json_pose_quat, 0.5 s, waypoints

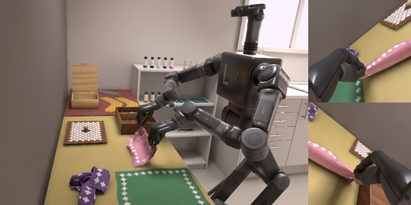R 494 -128 92, 27 0 -96, 96 0 27, 0, tips 14 41 125, 24 49 125, 7 52 125, -10 43 56, -22 42 51. L 494 122 92, 27 0 -96, -96 0 -27, 0, tips 16 -40 125, 25 -49 125, 5 -49 125, -10 -43 56, -22 -42 51. Base. Camera 788 1104 587, -27 -92 -28, -96 25 7
{"right": {"position": [0.494, -0.128, 0.092], "rotation": [0.096, 0.702, 0.699, 0.097], "gripper": 0.000, "thumb": [0.014, 0.041, 0.125], "index": [0.024, 0.049, 0.125], "middle": [0.007, 0.052, 0.125], "ring": [-0.010, 0.043, 0.056], "little": [-0.022, 0.042, 0.051]}, "left": {"position": [0.494, 0.122, 0.092], "rotation": [0.095, -0.701, 0.701, -0.098], "gripper": 0.000, "thumb": [0.016, -0.040, 0.125], "index": [0.025, -0.049, 0.125], "middle": [0.005, -0.049, 0.125], "ring": [-0.010, -0.043, 0.056], "little": [-0.022, -0.042, 0.051]}, "base": [0.000, 0.000, 0.000]}

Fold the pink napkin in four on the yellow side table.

{"right": {"position": [0.425, -0.127, 0.031], "rotation": [0.173, 0.687, 0.685, 0.171], "thumb": [0.016, 0.061, 0.117], "index": [0.021, 0.040, 0.121], "middle": [0.006, 0.043, 0.121], "ring": [-0.011, 0.043, 0.056], "little": [-0.021, 0.042, 0.051]}, "left": {"position": [0.425, 0.122, 0.032], "rotation": [0.170, -0.686, 0.686, -0.173], "thumb": [0.017, -0.059, 0.118], "index": [0.021, -0.041, 0.122], "middle": [0.005, -0.042, 0.121], "ring": [-0.010, -0.042, 0.056], "little": [-0.021, -0.041, 0.051]}}
